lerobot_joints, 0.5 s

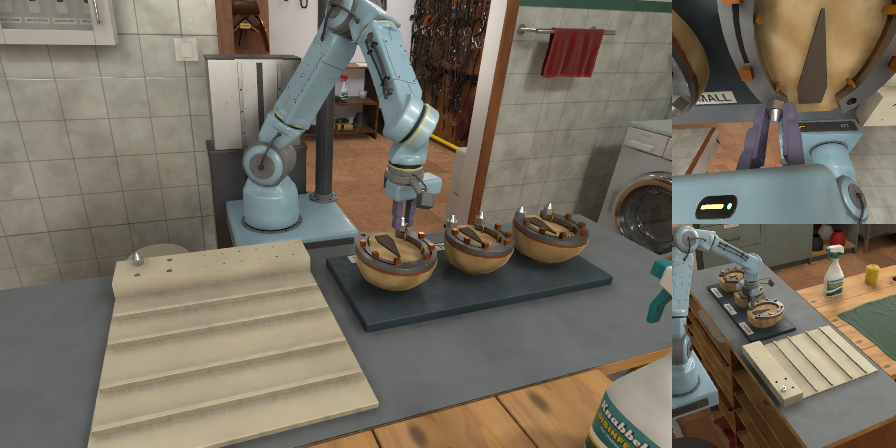R joints -59 27 -48 111 8 63 152, 466 176 119, -2 1 -100, 17 -99 -1, 17. Torso joints 438. Base. Camera 1159 -196 486, -85 30 -44, 31 95 3
{"j1.pos": -59.4, "j2.pos": 27.0, "j3.pos": -48.0, "j4.pos": 111.0, "j5.pos": 8.3, "j6.pos": 63.3, "j7.pos": 152.0, "grip.pos": 23, "t1.pos": 437.5, "forward.pos": 0.0, "left.pos": 0.0, "turn_left.pos": 0.0}

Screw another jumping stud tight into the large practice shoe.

{"j1.pos": -59.5, "j2.pos": 26.9, "j3.pos": -48.1, "j4.pos": 111.2, "j5.pos": 8.3, "j6.pos": 63.2, "j7.pos": 152.1, "grip.pos": 39, "t1.pos": 437.6, "forward.pos": 0.0, "left.pos": -0.2, "turn_left.pos": 0.0}
